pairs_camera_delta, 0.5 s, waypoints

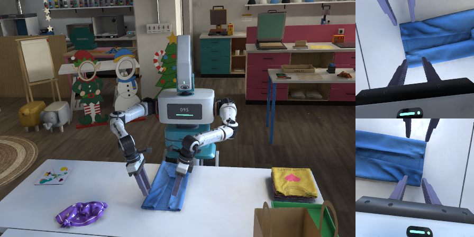R -148 343 1583, 33 90 29, -16 35 -92, 46. L -8 340 1568, -25 89 39, 21 -35 91, 47. Base. Camera 1725, -4 -93 -35

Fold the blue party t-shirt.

R: position x=+0 y=+0 z=+1 | L: position x=-2 y=+7 z=-6 rotation rx=+0.6 ry=-2.5 rz=-1.0
